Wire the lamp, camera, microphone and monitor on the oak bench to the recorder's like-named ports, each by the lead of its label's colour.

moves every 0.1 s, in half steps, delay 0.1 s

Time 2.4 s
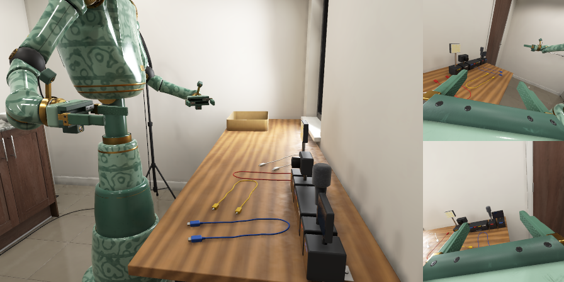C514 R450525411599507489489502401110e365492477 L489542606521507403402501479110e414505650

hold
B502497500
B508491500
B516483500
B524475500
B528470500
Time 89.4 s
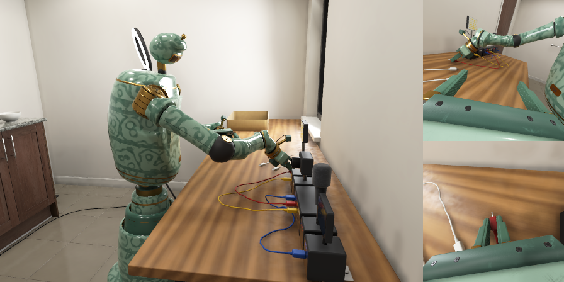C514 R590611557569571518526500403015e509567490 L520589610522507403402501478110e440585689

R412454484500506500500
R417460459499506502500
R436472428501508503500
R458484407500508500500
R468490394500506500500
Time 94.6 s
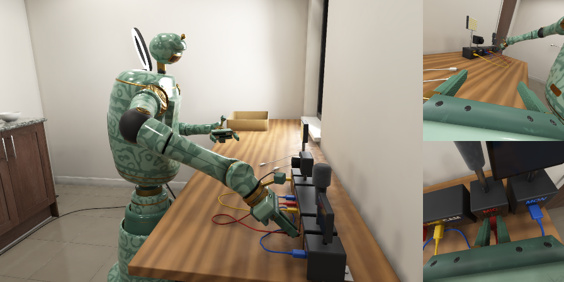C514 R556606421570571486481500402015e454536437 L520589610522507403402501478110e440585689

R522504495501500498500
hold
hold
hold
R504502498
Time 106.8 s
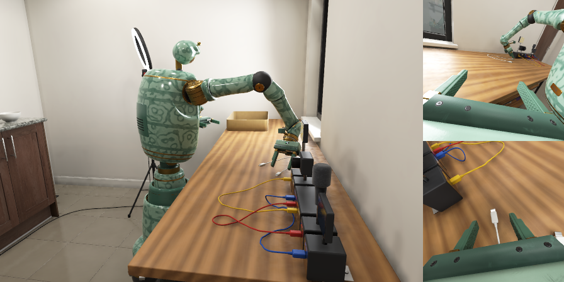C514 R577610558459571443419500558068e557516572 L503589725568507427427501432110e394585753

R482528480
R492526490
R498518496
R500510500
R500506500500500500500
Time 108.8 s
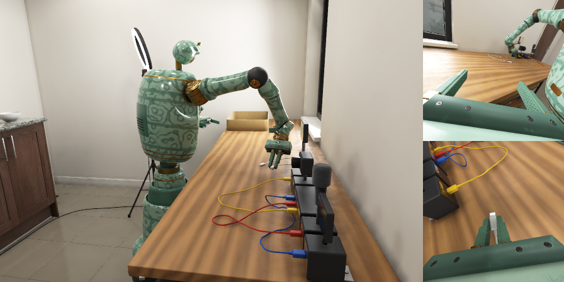C514 R566606554466571438413500549015e551511564 L503589725568507427427501432110e394585753

R421474464499464502500
R434486455498464503500
R448490450499462502500
R468492445499462502500
R481494442500462500500
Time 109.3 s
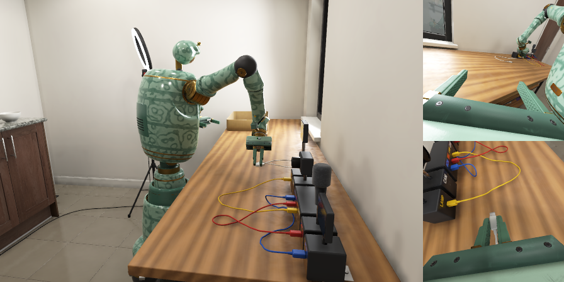C514 R549601543489571431401500516015e538499553 L503589725568507427427501432110e394585753

R491496441500464500500
R494496440498462499500
R493496442498462499500
R490498447500462500500
R486498450500462500500
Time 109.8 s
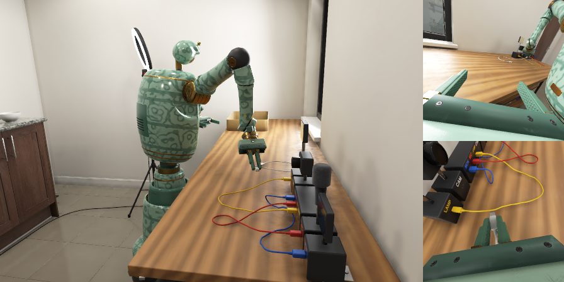C514 R547600528513571430402500482015e530492551 L503589725568507427427501432110e394585753

R481498451500462500500
R479498457500462500500
R482498464500462500500
R486498468500462500500
R492498474500462500500
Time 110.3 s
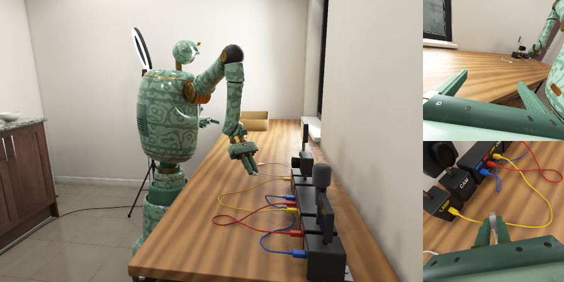C514 R542600516536571439414500449015e524489548 L503589725568507427427501432110e394585753

R497500482500462500500
R500500488500462500500
R507500488500462500500
R514500485501462498500
R522500478501462498500
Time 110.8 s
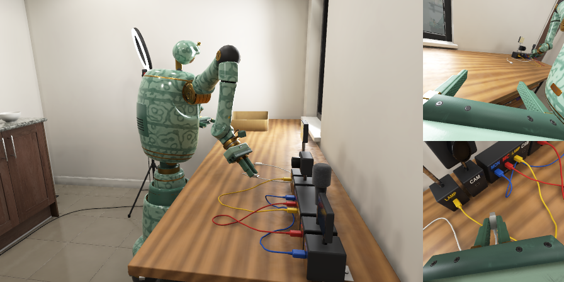C514 R542600512555571455437500422015e520490545 L503589725568507427427501432110e394585753

R528500473500462500500
R534500467500462500500
R540500461500462500500
R551506458500464500500
R558514458500468500500
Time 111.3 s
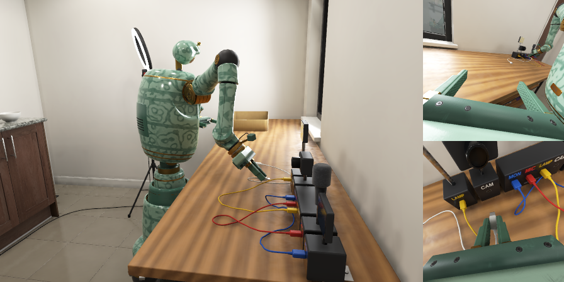C514 R551601503567570478468500405015e518494542 L503589725568507427427501432110e394585753

R558524470500480500500
R554528481500492500500
R538518491
R525506497
R514500499
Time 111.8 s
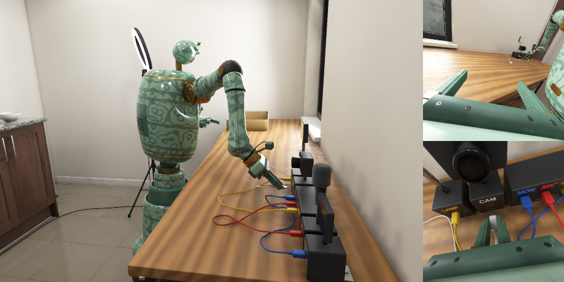C514 R564607497569571487481500402015e521504539 L503589725568507427427501432110e394585753

R508498498
R504498500500498500500
R502500501
R500500500
hold
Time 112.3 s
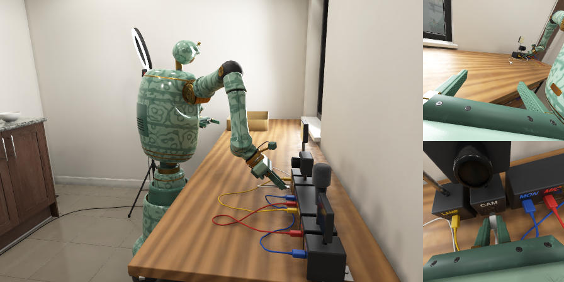C514 R566607497569571487481500402015e522504539 L503589725568507427427501432110e394585753

hold
R504502500
R511504502501500498500
R513504498
R511500497
R511498497
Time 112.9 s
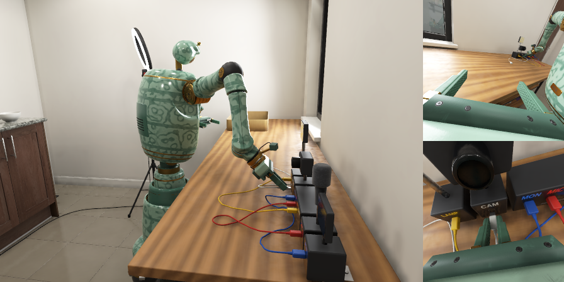C514 R568607496570570487481501402015e522506539 L503589725568507427427501432110e394585753

R510498499
R510500499
R513498498
R511498497
hold
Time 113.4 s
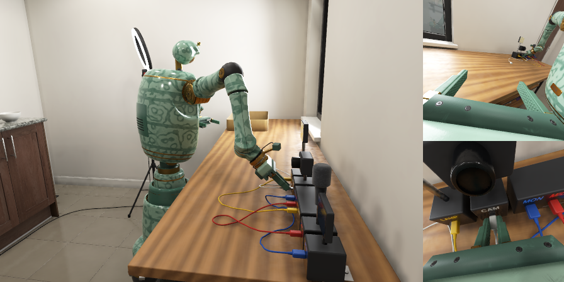C514 R570607496569571487481501402015e522506539 L502589725568507427427501432110e394585753

hold
R516500496
R522502495
R522502495
hold
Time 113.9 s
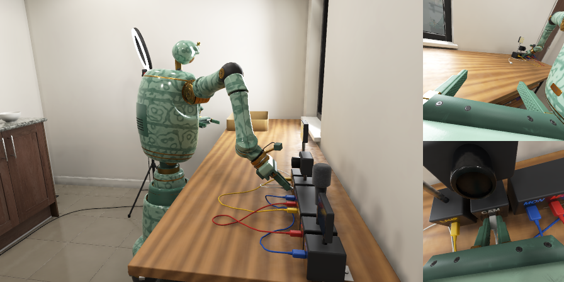C514 R571607496569571487481501402015e523507539 L502589725568507427427501432110e394585753

hold
R505500499
R498498499
R497498501
hold
